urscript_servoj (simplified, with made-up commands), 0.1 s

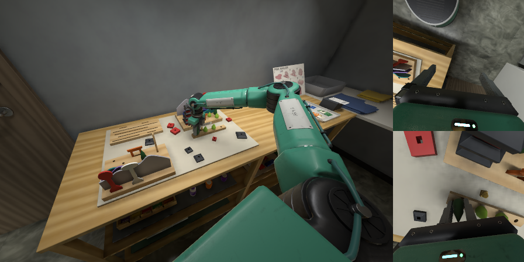R joints 99 54 -114 85 -83 73 9, 643 -406 46, 1 0 -100, 35 -94 0, 27. L joints 116 75 -96 124 107 -102 51, 431 364 255, 0 0 -100, 0 100 0, 110. Torso joints 546. Base. Head -34 39. Camera 125 -48 568, 64 -44 -63, -57 -82 0
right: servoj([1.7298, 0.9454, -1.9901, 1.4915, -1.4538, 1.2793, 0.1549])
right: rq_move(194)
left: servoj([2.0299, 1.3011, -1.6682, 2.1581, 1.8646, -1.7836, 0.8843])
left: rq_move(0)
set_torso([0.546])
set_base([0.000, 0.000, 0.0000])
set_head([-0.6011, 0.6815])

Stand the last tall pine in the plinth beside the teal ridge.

right: servoj([1.7464, 0.9492, -1.9819, 1.4975, -1.4486, 1.3016, 0.1564])
right: rq_move(221)
set_base([0.000, 0.000, -0.0004])
